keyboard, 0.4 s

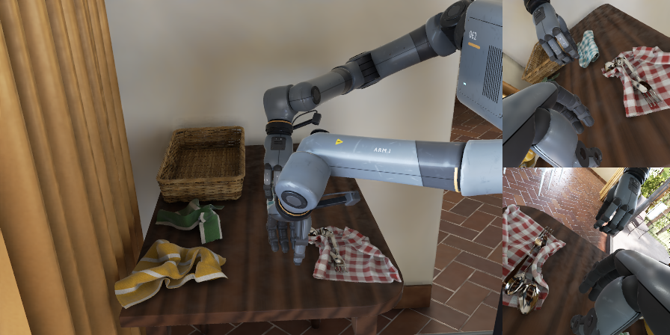R 57 539 1086, -1 100 -1, -15 -1 -99, 31, tips 16 23 123, 26 71 124, 6 70 124, -15 71 121. L 61 540 833, -1 100 0, 20 0 -98, 30, tips 17 -23 123, 26 -70 125, 6 -70 125, -15 -71 121. Base. Camera 648, -2 40 92, 100 4 0

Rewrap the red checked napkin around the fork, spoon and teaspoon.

R> d29 f27 s37 q1
